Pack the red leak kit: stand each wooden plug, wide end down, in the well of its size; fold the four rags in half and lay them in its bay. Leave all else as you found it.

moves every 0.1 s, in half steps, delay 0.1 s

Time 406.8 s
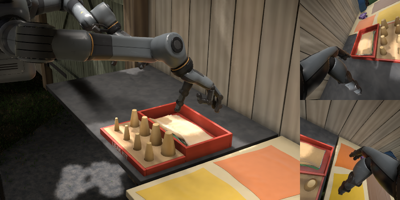C524 R535625522496600500599504516096t517487622i529606623m506606625r487540567e432563479 L475627632501600500403501526096t517513622i529396624m506393625r487460567e401578713

R499488452499514496500 L456492541501486501500
R498492463500510497500 L468496513503496500500e473556506
R499496479 L482498501503500500500e488644487
R500498486500504500500 L487500518500494503500e478678468
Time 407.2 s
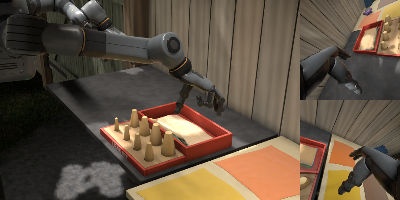C524 R535623513499600501600501507096t517487622i529606623m506606625r487540567e428558479 L467625638501600501402501519096t517513622i529396624m506393625r487460567e390579717

R500500489499504499500 L489500527499490501500e476652457
R499496487499504499500 L488498519e485618451
R498494486499504499500 L485498514501496501500e492610439
R499494482500506500500 L484498515501494501500e493626408
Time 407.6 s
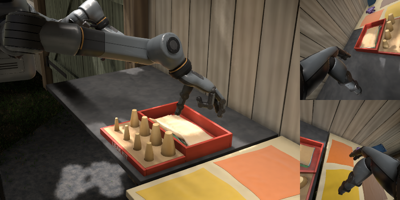C524 R535623510499600500600501504096t517487622i529606623m506606625r487540567e427557478 L465624643501600500401501513096t517513622i529396624m506393625r487460567e385611710

R501498480501506499500 L485498516501494501500e494618394
R500498486 L488498511501494501500e497578415
R499498493500502500500 L493500507e502538449
R499498496 Le502516476
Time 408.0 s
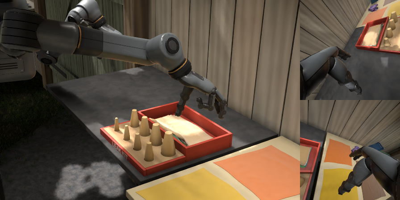C524 R535622507500600501600500501096t517487622i529606623m506606625r487540567e426556478 L462624646501600499400501508096t517513622i529396624m506393625r487460567e383633691

hold
hold
hold
hold
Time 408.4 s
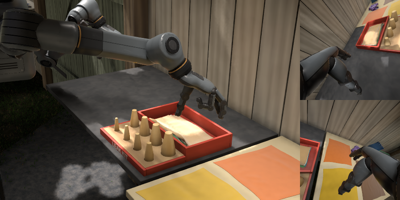C524 R535622507500600500600500500096t517487622i529606623m506606625r487540567e425556478 L462624647500600500400500508096t517513622i529396624m506393625r487460567e384635688

hold
hold
hold
hold
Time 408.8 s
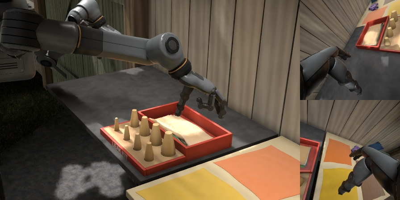C524 R535622507500600500600500500096t517487622i529606623m506606625r487540567e425556478 L462624646500600500400500508096t517513622i529396624m506393625r487460567e384635688

hold
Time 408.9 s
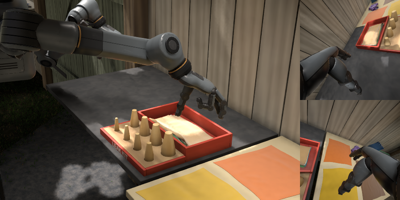C524 R535622507500600500600500500096t517487622i529606623m506606625r487540567e425556478 L462624647500600500400500508096t517513622i529396624m506393625r487460567e384635688

hold
hold
hold
hold
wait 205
done
